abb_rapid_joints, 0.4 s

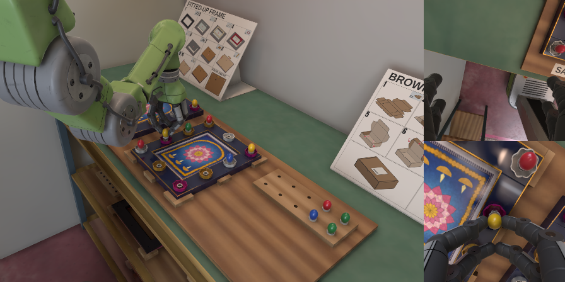R joints -32 10 19 77 129 136 46, 460 37 70, 0 0 -100, -43 91 0, 13, tips 19 -14 146, 18 15 146, -18 7 143, -18 -6 143. L joints 46 -30 79 63 60 -148 114, 336 459 168, 0 0 -100, 17 -99 0, 126, tips 18 74 147, 18 -74 147, -18 -74 147, -18 74 147. Torso joints 798. Base. Camera -29 -627 584, 59 59 -56, 73 -68 5
T_ROB_R: MoveAbsJ [-31.7,10.2,19.0,77.3,129.1,135.7,45.6], vmax, fine, tool0;
T_ROB_R: g_MoveTo 12.7;
T_ROB_R: Set_thumb [18.5,-13.5,146.3];
T_ROB_R: Set_index [18.4,15.2,145.9];
T_ROB_R: Set_middle [-18.4,6.9,142.9];
T_ROB_R: Set_ring [-18.4,-6.0,143.0];
T_ROB_L: MoveAbsJ [45.7,-29.6,79.1,63.1,60.0,-147.7,114.0], vmax, fine, tool0;
T_ROB_L: g_MoveTo 126.1;
T_ROB_L: Set_thumb [18.4,74.0,146.6];
T_ROB_L: Set_index [18.4,-74.1,146.5];
T_ROB_L: Set_middle [-18.4,-74.1,146.5];
T_ROB_L: Set_ring [-18.4,74.1,146.5];
Set_torso [798.2];
Set_base [0.0,0.0,0.0];

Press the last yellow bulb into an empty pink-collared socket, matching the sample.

T_ROB_R: MoveAbsJ [-31.7,10.6,17.8,77.0,130.6,133.5,47.1], vmax, fine, tool0;
T_ROB_R: g_MoveTo 0.0;
T_ROB_R: Set_thumb [18.5,-4.9,143.1];
T_ROB_R: Set_index [18.4,2.3,141.0];
T_ROB_R: Set_middle [-18.4,3.1,141.5];
T_ROB_R: Set_ring [-18.4,-1.9,141.3];
T_ROB_L: MoveAbsJ [45.7,-29.5,79.0,63.1,60.0,-147.6,114.0], vmax, fine, tool0;
